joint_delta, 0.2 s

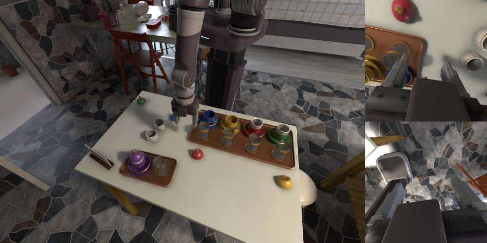R joints 53 14 30 101 0 35 -53, 278 -474 1099, 0 0 -100, 0 -100 0, 94. L joints 3 39 43 86 -1 12 26, 409 209 906, -2 0 -100, 46 -89 -1, 66. Torso joints 855. Base. Camera 732 551 1433, -44 -50 -74, -72 69 -4

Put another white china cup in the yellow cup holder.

R500500500500501501499500 L448553455427521562456500 B500500500
